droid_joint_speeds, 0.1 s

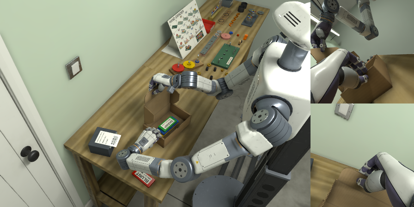R joints 28 3 -44 113 -26 -95 59, 558 -20 273, 40 6 -91, 87 -33 36, 0, tips 15 39 124, 21 52 125, 4 51 125, -12 51 121, -28 53 110. L joints 39 19 -45 36 127 -101 -125, 480 97 77, -19 -76 -62, 34 54 -77, 5, tips 15 -37 125, 21 -57 126, 4 -57 126, -12 -56 122, -28 -59 109. Torso joints 874. Base. Camera 241 815 1136, 23 -64 -73, -93 -36 2

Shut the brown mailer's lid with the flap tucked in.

[-0.04, 0.19, -0.35, 0.07, -0.36, 0.13, 0.29, 1.00, 0.000, 0.000, 0.000, 0.000, 0.000, 0.000, 0.000, 0.000, 0.000, 0.000, 0.000, 0.000, 0.000, 0.000, 0.000, -0.01, 0.01, 0.00, 0.03, 0.00, 0.01, 0.02, 1.00, 0.000, 0.000, 0.000, 0.000, 0.000, 0.000, 0.003, 0.006, -0.010, 0.000, 0.000, 0.000, 0.000, 0.000, 0.000, -0.002, 0.000, 0.000, 0.00]
